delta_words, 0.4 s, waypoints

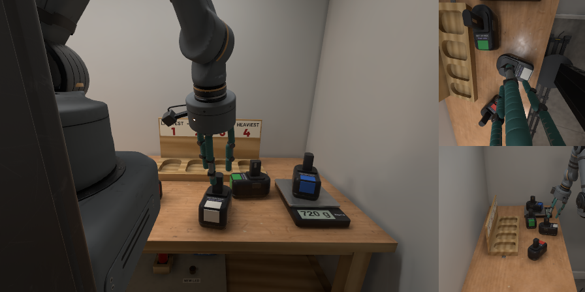R -4 211 476, 6 94 33, 77 17 -62, 54. Base. Camera 363, 1 30 95, 100 -2 0

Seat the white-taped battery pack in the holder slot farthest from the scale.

R right 2 down 40 away 14 tipaway 0 B500500500
